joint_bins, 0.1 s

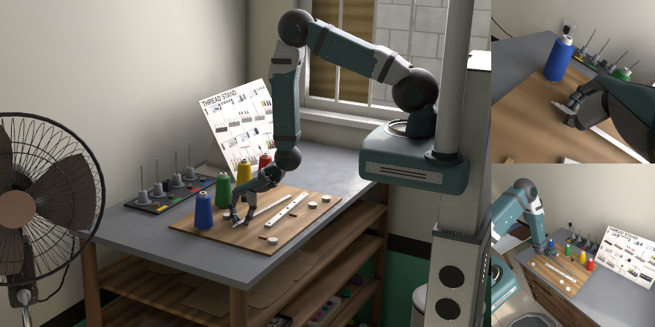R joints -7 60 124 -43 21, 508 84 25, 4 22 -97, 99 -16 1, 18, tips 15 30 125, 23 63 125, 6 63 124. Torso joints 737. Base. Camera -328 1674 846, 43 -84 -34, -89 -46 0

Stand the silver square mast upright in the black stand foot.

128 128 128 128 128 22 128 128 128 128 128 128 128 128 128 128 128 128 128
